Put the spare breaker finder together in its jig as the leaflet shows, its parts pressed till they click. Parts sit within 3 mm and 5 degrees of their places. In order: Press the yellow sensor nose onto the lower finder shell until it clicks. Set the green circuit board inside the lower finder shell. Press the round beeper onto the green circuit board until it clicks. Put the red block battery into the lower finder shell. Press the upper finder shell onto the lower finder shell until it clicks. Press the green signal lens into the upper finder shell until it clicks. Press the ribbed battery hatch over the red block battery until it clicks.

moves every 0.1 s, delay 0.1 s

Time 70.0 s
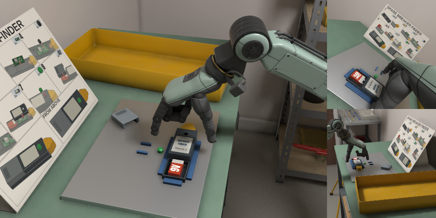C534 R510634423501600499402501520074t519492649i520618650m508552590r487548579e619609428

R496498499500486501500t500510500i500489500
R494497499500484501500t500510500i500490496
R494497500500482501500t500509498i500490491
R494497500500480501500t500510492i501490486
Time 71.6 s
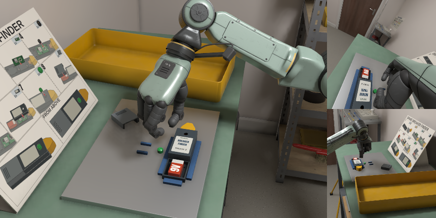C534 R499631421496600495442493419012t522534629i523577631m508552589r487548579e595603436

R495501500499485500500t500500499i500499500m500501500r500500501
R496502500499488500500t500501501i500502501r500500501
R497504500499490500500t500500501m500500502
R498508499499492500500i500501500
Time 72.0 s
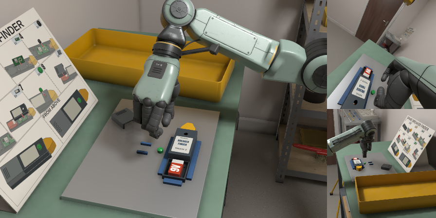C534 R497631421497600493460492409009t522535628i524575630m508553588r487548579e587599438

R498511500
R499514500
R501515500
R501514500
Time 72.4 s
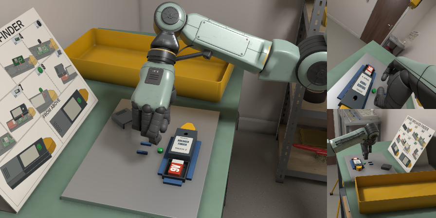C534 R496636421498600491469491405010t522536629i524577631m508553590r487548580e585598438

R500511500
R500507500
hold
R500501500
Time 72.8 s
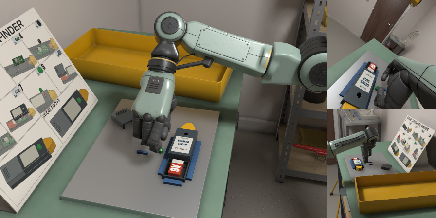C534 R497640421498600491468491406010t522536629i524577631m508553590r487548580e586599438

hold
hold
R499505500
R499511500
R499513500
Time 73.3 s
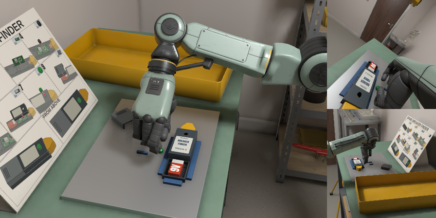C534 R496642421498600491468491406010t522536629i524577631m508553590r487548580e586599438

R499511500
R500506500
hold
hold
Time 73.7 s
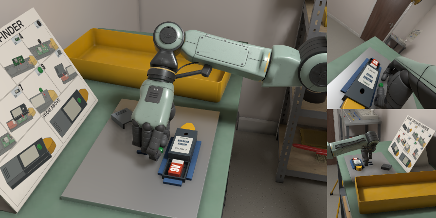C534 R496646421498600491468491406010t522536629i524577631m508553590r487548580e586599438

R500500500t500501500i500498500
Rt500505500i500495500
hold
Ri501495500
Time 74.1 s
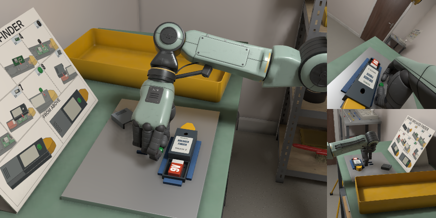C534 R496647421498600491468491406006t522539629i524574631m508553590r487548580e586599438

Ri501495500
Ri501495500
Rt500498499i500499499
Rt500501498i500498498m500500499r500500499
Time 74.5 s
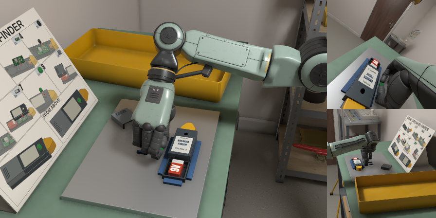C534 R496647421498600491468491406002t522540629i525569631m508552589r487548580e586599438

Rt501505497i501496497m500500496r500500496
Rt501507497i501495497
Rt501506498m500500496r500500496
Rt501507498i501494498m500500496r500500497
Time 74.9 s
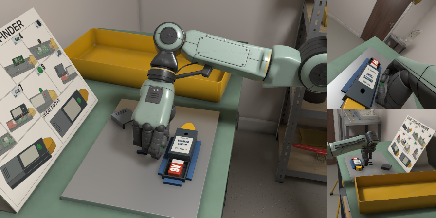C534 R496647421498600491468491406001t522541627i525568630m508553586r487548576e586599438

Rm500500496r500500497
Rm500500496r500501497
Rt501507497i501493497m500500496r500501497
R500499500
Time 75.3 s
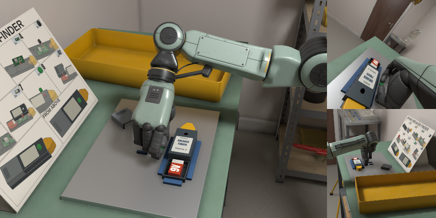C534 R496647421498600491468491406000t522541628i525568630m508553581r487549572e586599438

R500493500m500500497r500501497
R500486500
R502481501500501500500m500501498r500501498
R506480503500503500500
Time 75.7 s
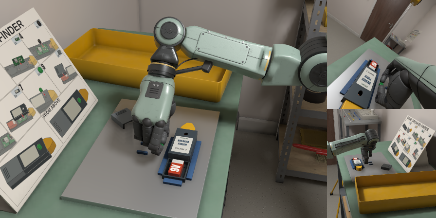C534 R496642421498600491468491406000t522541628i525568631m508553577r487550569e586599438

R513484508500506500500m500501499r500502499
R521490513500510500500
R527496517500513500500
R529500518500514500500
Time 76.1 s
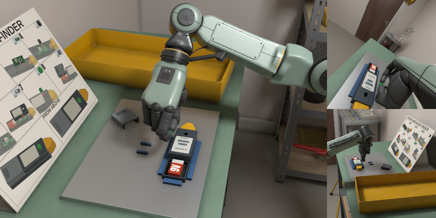C534 R503636425496600492457491410001t522541628i525568631m508554576r487552568e592602438

R522504513500510500500
R512507507500506499500
R504506503
R501503501
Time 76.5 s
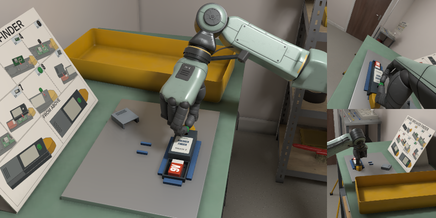C534 R511638430495600492445491417001t522541628i525568631m508554576r487552568e605606437

hold
hold
R500502500
R499504500
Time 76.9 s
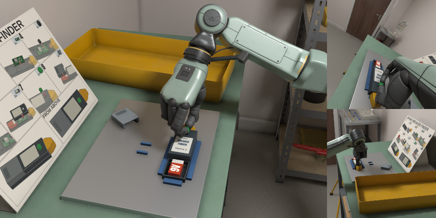C534 R511638430496600492445491417001t522541628i525568631m508554576r487552568e605606437

R499504499
R500503500
R501502500
R500501500
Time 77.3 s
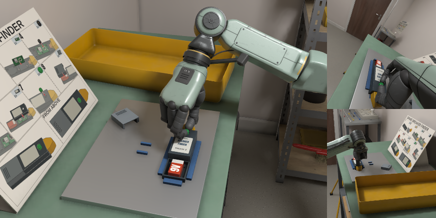C534 R511640430496600492446491417001t522541628i525568631m508554576r487552568e605606437

hold
hold
R500501500t501504499i500496499
Rt499500500i500499500
Rt500499500i500501500
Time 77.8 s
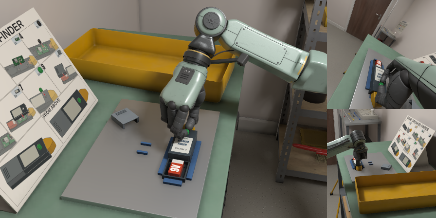C534 R511640430496600492446491417001t522541628i525568631m508554576r487552568e605606437

hold
Rt500499500i500501500
R500501500t500498500i500502500
Rt500494501i499506500m500500501r500500501
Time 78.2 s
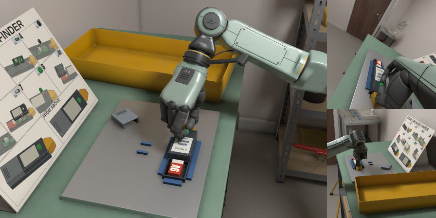C534 R511640430496600492445491417003t522540628i525569631m508554576r487552568e605606437

Rt501494501i499508500m500499506r500498505
Rt500497500i499505500m500498509r500499506
Rt500498500m500498509r500499506
R500497500t500499500m500500507r500499506
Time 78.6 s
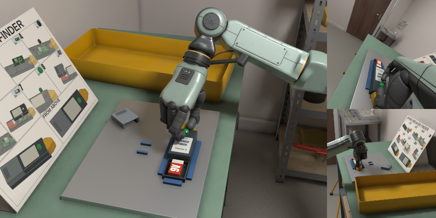C534 R511640430496600492445491417011t522535629i524577631m508553582r487551572e605606437

R499492499i500499500r500498505
R498491499t500503500i500496500m500501503r500498504
Rt500505500i500495500
R500499500i500495500
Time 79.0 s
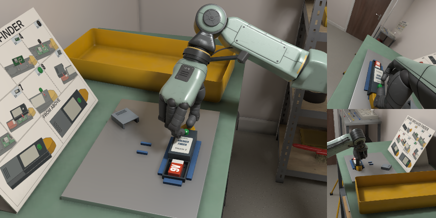C534 R511638429496600492445491417011t522534629i524576631m508552589r487549579e605606437

Rt500503500i501495500
Rt500502500i501495500
Rt500502500i501495500
Rt500503500i500495500
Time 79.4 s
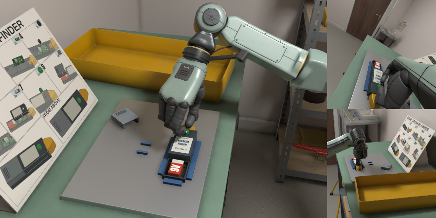C534 R511638429496600492445491417003t522539629i524570631m508553590r487548579e605606437

Rt500504500i500495500
Rt500504500
Rt500504500
R500502500t500504500
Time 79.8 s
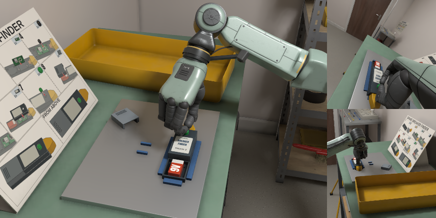C534 R511638429496600492445491417000t522543629i525564631m508553590r487548579e605606437

R500505500t500505500
R500508500t500504500
R501511500t500499500
R500511500t500504498i501494497m500500498r500500499
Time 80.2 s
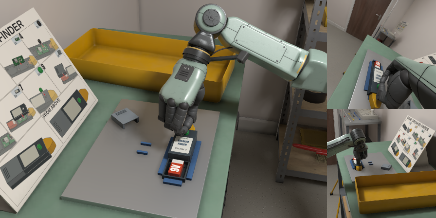C534 R511638429495600492446491417000t522547628i525564631m508553590r487548579e605606437

Rt501509495i502489494m500499496r500500496
Rt502514493i503486492
Ri503487493m500500496r500500496
Rt502512495i502488494m500500496r500500497
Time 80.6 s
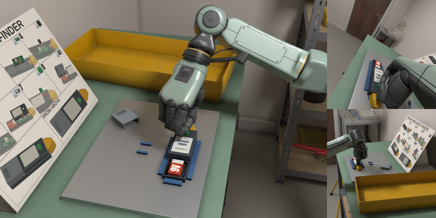C534 R511639430495600492446491417000t522548626i526562628m508552586r487548576e605606437

R500504499t502508498i502492497m500500498
R500495500t499493507i498507506m500500502r500500502
R500487500t497479511i495525510m500500505r500500505
R500481500500500501500t495473510i493533509m500500506r500500506
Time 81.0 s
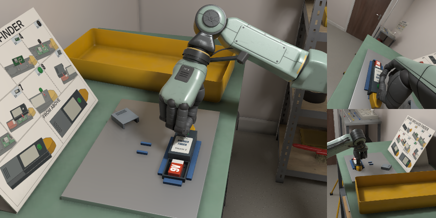C534 R511638430496600492445491417000t522548628i528562631m508552584r487548574e605606437

R501484500t498477506i495525505
R501492500t500486502
hold
Ri499501500
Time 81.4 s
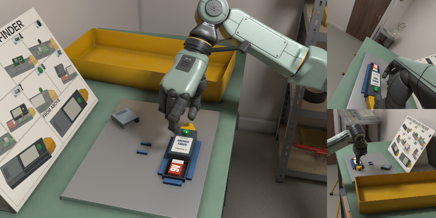C534 R511632430495600493446491417035t519520638i520595640m508552590r487548580e604605437

hold
Rt500499501i500502502m500500501
R500500500t501493505i502509506m499501513
Rt501483509i504519509m498517540
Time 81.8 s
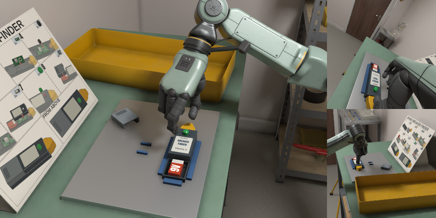C534 R511632430495600492446491417038t520517639i520596640m508552590r487548580e603605437

Rt495477508i508520508m499544554
Rt496480504i507518503m501568542
Rt503489500i507509500m502555518
Rt503495499i504505499m502531502
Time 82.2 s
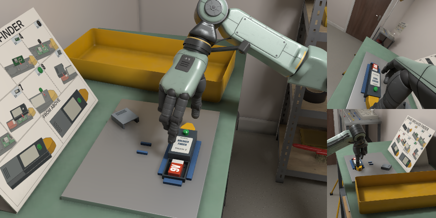C534 R511632430495600492446491417096t516492648i527621650m506594647r487548580e603605437

hold
hold
R498499501t500504501i500496501m500495500
R496498502500501500500t500508501i500493501m500491500
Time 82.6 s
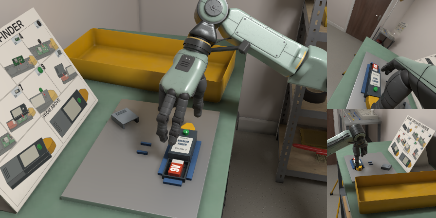C534 R511632430495600492446491417115t519488648i531626649m508625649r487548580e603605437

R493498504501502500500t500511501i500490500m500488500
R490499506501503500500t500511500i500490499m500489500
R486500508501503499500t500510500i500490500m500489501
R482501510501504499500t500510500i500491500m500489500
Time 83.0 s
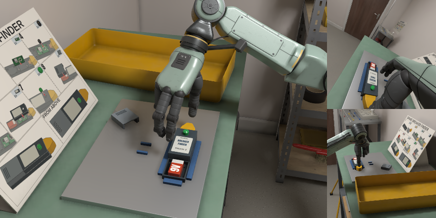C534 R509631431495600493444492418098t519498649i531615650m508614649r487548580e601605438

R478502512501505499500t500510500i500490500m500489500
R476502514501506499500t500511500i500490500m500495500
R475502515502506499500t500503500i500495500m500495500
R474502515502507500500t500503500i500495500m500496500
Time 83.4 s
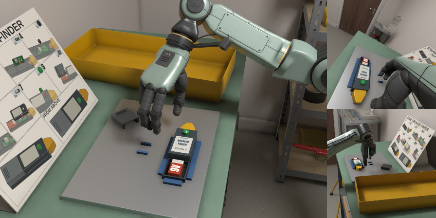C534 R500632436497600495438494422072t519510649i531603650m508600650r487548580e594602441

R473502515502507500500t500501500i500499500m500499500
R473503515502507499500t500510499i500495500m500496499r500500498
R474503515502506499500t500501500i500498500m500499500r499500500
R475502514501506500500t500504500i500497500m500497500r499500500
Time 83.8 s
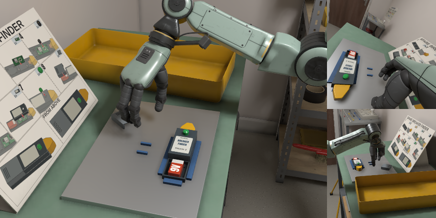C534 R487634444498600498430497429061t519516649i531597650m508597650r487548579e585598444

R478502513501506500500t500497500i500501500m500501500r500500501
R482502511501505500500m500501500
R486503508501503500500t500498500i500501500
R489504506501502500500
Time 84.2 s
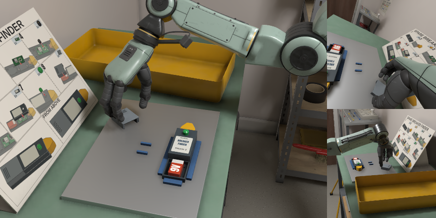C534 R478635450500600499424499435059t519517648i531596650m508595649r486548580e578593447

R494505504501502500500
R498505502
R500503500
hold
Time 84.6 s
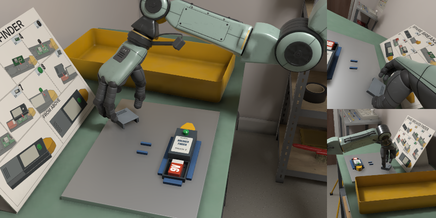C534 R474637452500600500422500437060t519516649i531596650m508596650r486548580e575591447

hold
R500505500
R500509500
R500511500
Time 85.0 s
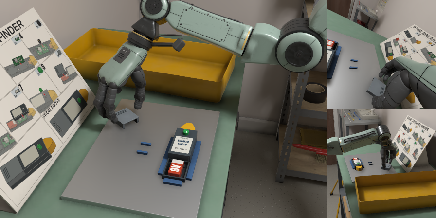C534 R474638452500600500422500437060t519516649i531596650m508596650r486548580e576591447

R500509500
R500505499
hold
R500500500
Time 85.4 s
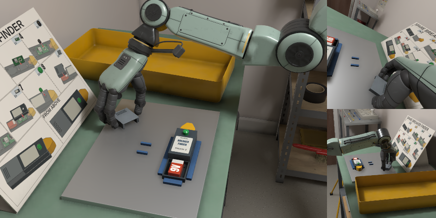C534 R474641452500600500422500437060t519516649i531596650m508596650r486548580e576592447

Rt500502500i500498500m500499500
Rt500505500i500495500m500495500
Rt500505500
Rt500505500i500495500m500495500
Rt500504500i500495500m500496500
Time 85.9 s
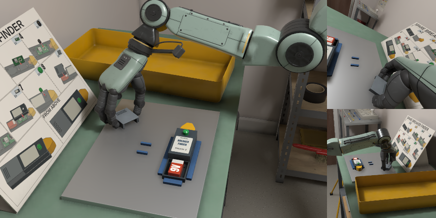C534 R474642452500600500422500437053t519520649i531592650m508592650r486548580e576592447

Rt500504500i500495500m500496500
Rt500499500i500501500m500495500
Rt501516497i499493499m500493498r500500499
Rt503534491i498484496m499486495r500500496
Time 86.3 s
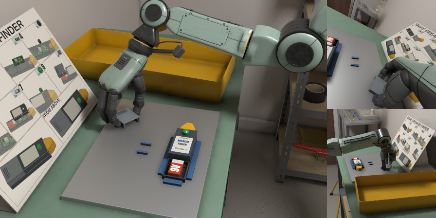C534 R474641452500600500422500437048t519521649i531589650m508588650r486548580e576592447

Rt505548483i498477494m499480492
Rt504545484r500500496
Rt505546483i498475493m499478492r500500497
Rm499477492r500500497
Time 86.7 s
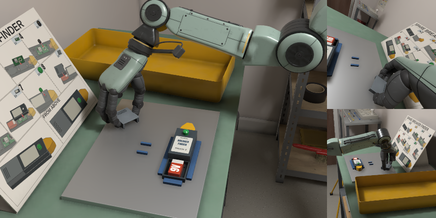C534 R474642452500600500422500437043t520525648i531587650m508587649r486548575e576592447

Rr500501497
hold
R500499500r500501497
R500495500500497500500
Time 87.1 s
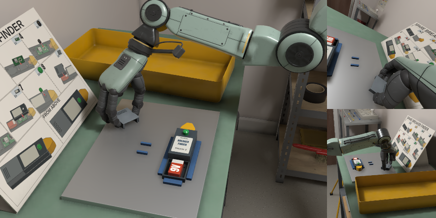C534 R474642452500600500422500437043t520525648i531587650m508587649r486549571e576592447

R500491500500493500500r500501497
R500492500500489500500
R499495499500484500500
R499499499499482499500r500502499
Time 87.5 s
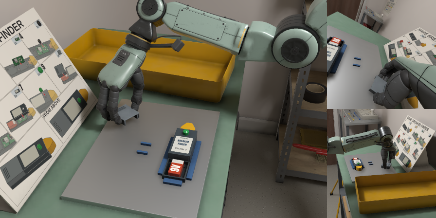C534 R474639452500600500431500428043t520525648i531587650m508587649r486550568e573590448

R500502500499483499500
R500505500500487499500
R500507500500491500500
R500506500500495500500
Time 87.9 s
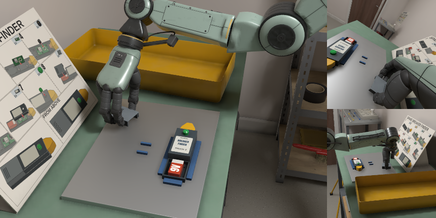C534 R474640451501600500449500414043t520525648i531587650m508587649r486552567e566584451

R500504500
hold
hold
Rt503536489i498481495m500483494
Rt501513498i499494499m500494499
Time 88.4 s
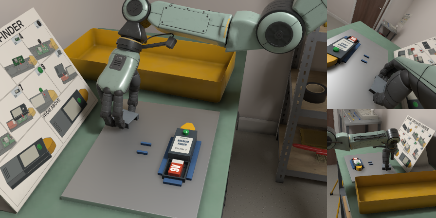C534 R474642451501600500452500412044t520525648i531587650m508587649r486552567e565582452

Rt500499500i500501500m499500500
Rm499500500
Ri500501500m500501500
Rt500500499
Rt500498500i500503500m500503500
Rt500493500i500507500m500507500r500498503
Rt500492500i500509500m500509500r500497507
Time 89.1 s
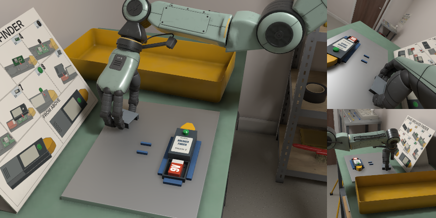C534 R474642451501600500452500412050t519521648i531590650m508590650r486552567e565582452

Rt500495500i500505500m500505500r500497508
Rt500499500i500501500m500501500r500498507
Rt500501500i500498500m500498500r500499505
hold
